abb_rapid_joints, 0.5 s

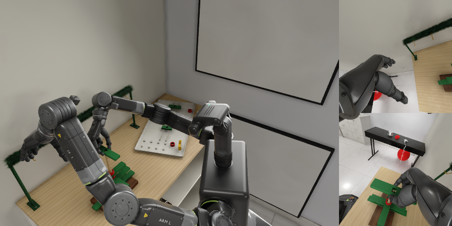R joints 105 17 -62 55 114 -93 -12, 537 -22 298, -38 15 -91, 37 93 0, 13, tips 15 27 124, 15 66 125, 7 45 63, -10 43 56, -22 41 51. L joints 125 15 -47 43 52 -110 18, 594 203 479, 0 0 -100, -100 0 0, 96, tips 15 12 123, 21 -106 124, 4 -106 125, -13 -107 122, -28 -104 102. Torso joints 215. Base. Camera 90 654 1031, 18 -79 -58, -98 -21 -2
T_ROB_R: MoveAbsJ [105.1,16.6,-61.5,55.0,114.1,-93.0,-12.0], vmax, fine, tool0;
T_ROB_R: g_MoveTo 13.4;
T_ROB_R: Set_thumb [15.2,26.8,124.1];
T_ROB_R: Set_index [14.8,65.7,125.5];
T_ROB_R: Set_middle [7.0,44.6,63.1];
T_ROB_R: Set_ring [-10.1,43.2,55.6];
T_ROB_R: Set_little [-21.8,41.3,50.8];
T_ROB_L: MoveAbsJ [125.3,14.8,-46.7,43.2,52.4,-110.0,18.2], vmax, fine, tool0;
T_ROB_L: g_MoveTo 96.0;
T_ROB_L: Set_thumb [15.1,12.0,123.1];
T_ROB_L: Set_index [21.1,-105.6,124.2];
T_ROB_L: Set_middle [4.0,-106.2,125.3];
T_ROB_L: Set_ring [-12.5,-106.9,121.5];
T_ROB_L: Set_little [-28.1,-104.4,102.2];
Set_torso [215.3];
Set_base [0.0,0.0,0.0];

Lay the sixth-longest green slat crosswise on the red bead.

T_ROB_R: MoveAbsJ [104.4,17.9,-63.8,57.1,115.5,-91.0,-12.2], vmax, fine, tool0;
T_ROB_R: g_MoveTo 0.1;
T_ROB_R: Set_thumb [17.2,48.0,117.8];
T_ROB_R: Set_index [18.5,45.2,118.5];
T_ROB_R: Set_middle [6.9,44.7,63.0];
T_ROB_R: Set_ring [-10.2,43.5,55.3];
T_ROB_R: Set_little [-21.4,41.3,50.8];
T_ROB_L: MoveAbsJ [125.4,14.8,-46.7,43.0,52.4,-110.0,18.1], vmax, fine, tool0;
Set_base [-0.1,0.0,0.0];
